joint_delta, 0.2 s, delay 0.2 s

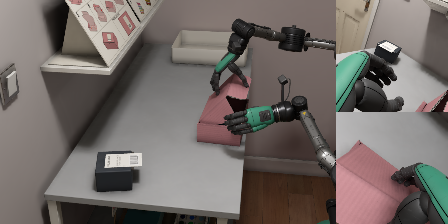R joints 102 22 -68 82 71 -103 59, 572 -42 970, -35 3 -94, 93 -7 -35, 96, tips 16 -8 123, 21 102 125, 4 104 126, -12 105 122, -28 104 102. L joints 54 52 -57 136 -12 -86 140, 559 140 942, 80 -40 -44, -52 -83 -20, 30, tips 15 -25 124, 21 -69 125, 4 -69 125, -12 -70 121, -28 -72 109. Torso joints 163. Base. Camera 498 1596 1706, 17 -88 -45, -98 -18 -2

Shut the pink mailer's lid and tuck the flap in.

R499500500500501500500496t500501500i500492501m500501500r500500500l500500500 L500500500500500500500499t500500500i500500500m500500499r500500500l500500500 B500500500
